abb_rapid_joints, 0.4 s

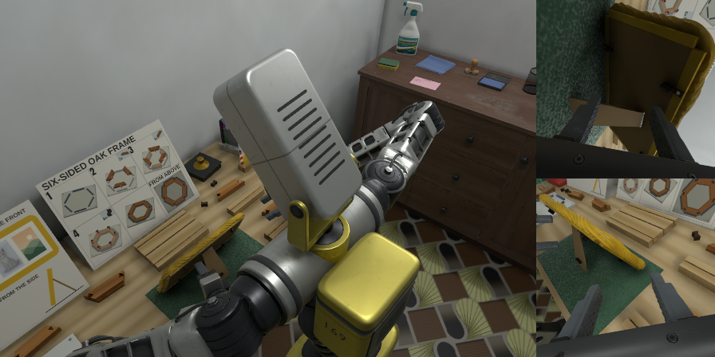R joints 104 83 -142 128 148 -4 94, 366 -189 130, 48 71 -52, 83 -56 0, 60. L joints 57 42 -121 136 -35 -85 12, 344 86 95, 88 -28 -39, 37 -12 92, 59. Torso joints 445. Base. Camera -233 399 1014, 52 -52 -67, -72 -69 -3
T_ROB_R: MoveAbsJ [103.6,83.1,-142.3,128.2,148.1,-4.2,94.2], vmax, fine, tool0;
T_ROB_R: g_MoveTo 59.8;
T_ROB_L: MoveAbsJ [56.8,42.4,-121.2,135.9,-34.9,-85.2,12.3], vmax, fine, tool0;
T_ROB_L: g_MoveTo 59.5;
Set_torso [444.9];
Set_base [0.0,0.0,0.0];

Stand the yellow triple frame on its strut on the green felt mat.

T_ROB_R: MoveAbsJ [103.7,83.1,-142.4,128.2,148.1,-4.1,94.3], vmax, fine, tool0;
T_ROB_L: MoveAbsJ [57.5,44.0,-121.8,136.6,-35.7,-83.4,12.7], vmax, fine, tool0;
T_ROB_L: g_MoveTo 59.0;
Set_base [-0.1,0.0,0.0];
